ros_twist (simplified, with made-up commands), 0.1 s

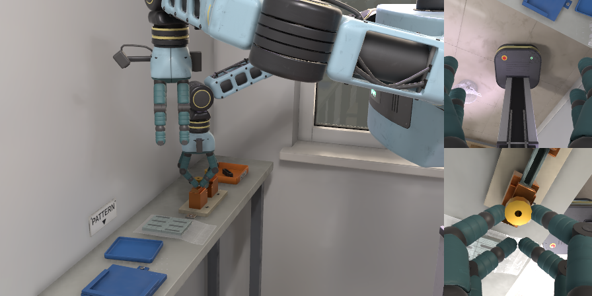R 424 -452 88, 0 0 -100, -100 -2 0, 20, tips 19 -18 131, 19 18 131, -19 8 128, -19 -9 128. L 485 1 360, 0 0 -100, 0 -100 0, 112, tips 19 66 131, 19 -66 131, -19 -66 131, -19 66 131. Base. Camera 478 938 618, -8 -95 -30, -100 8 1

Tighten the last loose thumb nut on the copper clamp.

right_twist: {linear: {x: 0.000, y: 0.000, z: 0.000}, angular: {x: 0.00, y: 0.00, z: 0.00}}
right_gripper: {position: 0.004}
right_thumb: {thumb_x: 0.001, thumb_y: 0.015, thumb_z: -0.007}
right_index: {index_x: 0.000, index_y: -0.022, index_z: -0.017}
right_middle: {middle_x: 0.000, middle_y: -0.014, middle_z: -0.007}
right_ring: {ring_x: 0.000, ring_y: 0.015, ring_z: -0.007}
left_twist: {linear: {x: 0.000, y: 0.000, z: 0.000}, angular: {x: 0.00, y: 0.00, z: 0.00}}
left_gripper: {position: 0.112}
left_thumb: {thumb_x: 0.000, thumb_y: 0.000, thumb_z: 0.000}
left_index: {index_x: 0.000, index_y: 0.000, index_z: 0.000}
left_middle: {middle_x: 0.000, middle_y: 0.000, middle_z: 0.000}
left_ring: {ring_x: 0.000, ring_y: 0.000, ring_z: 0.000}
cmd_vel: {linear: {x: 0.000, y: 0.000}, angular: {z: 0.00}}
